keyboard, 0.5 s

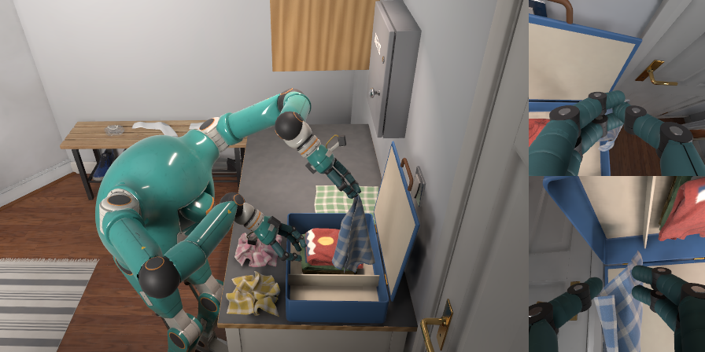R 53 969 948, 76 64 -15, 18 2 98, 29, tips 0 -23 144, 12 23 146, -12 23 146. L 193 753 943, 67 66 -34, -19 -30 -94, 0, tips 0 4 144, 12 0 145, -12 2 144. Base. Camera 1187, -3 59 80, 100 4 0

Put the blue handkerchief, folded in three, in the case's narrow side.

R> d24 r12 w10 k3 e16 l9 x2 thumb 0 -1 2 index 0 0 1 middle 0 2 1
